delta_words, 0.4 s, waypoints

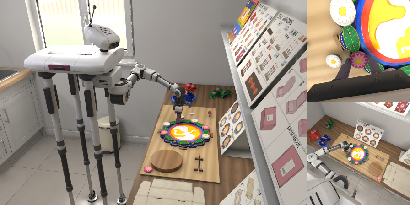R 172 958 1720, 0 100 1, -23 0 -97, 48. Base. Camera 1005, -1 43 90, 100 2 0

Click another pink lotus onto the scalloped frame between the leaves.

R tipaway 0 open 11 B500500500
